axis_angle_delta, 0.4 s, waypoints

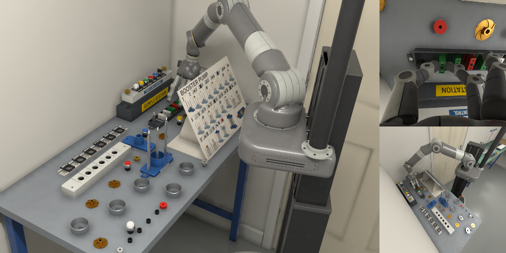R 461 -564 910, 12 4 -99, 32 95 8, 9, tips 0 -18 175, 30 94 177, 0 14 178, -30 95 177. Base. Camera 139 1292 1903, 13 -84 -53, -98 -19 6

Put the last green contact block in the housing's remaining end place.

position: 0.0 0.1 -0.4; rotation: -0.61 -0.36 -0.71 0.4; gripper: 0.0; thumb: 0.0 0.7 -0.2; index: 0.0 0.0 0.0; middle: 0.0 -1.1 -0.4; ring: 0.0 0.1 -0.1
base: 0.0 0.0 0.0
